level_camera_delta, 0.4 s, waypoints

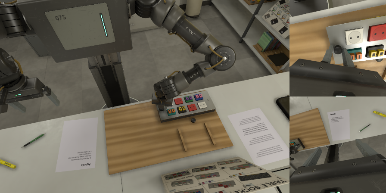R -402 506 303, 0 100 0, -98 0 -20, 110. L 61 871 484, 0 100 0, 98 0 -19, 30. Base. Camera 935, -4 84 55, 100 4 0

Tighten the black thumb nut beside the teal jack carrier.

R500500500 L500500500500450500486 B500500500
